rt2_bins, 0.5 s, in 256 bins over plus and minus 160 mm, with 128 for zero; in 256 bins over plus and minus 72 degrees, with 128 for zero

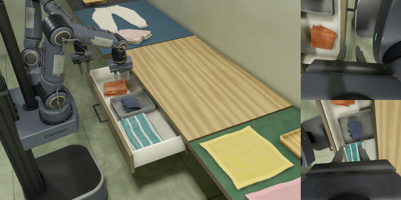R 410 -185 256, 10 20 -97, 97 -25 4, 45. L 295 71 205, -1 1 -100, -100 8 1, 28. Base. Camera -71 -1370 1032, 38 71 -59, 87 -50 -4

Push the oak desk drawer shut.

0 121 38 136 141 128 121 151 115 40 95 128 132 125 189 128 128 128
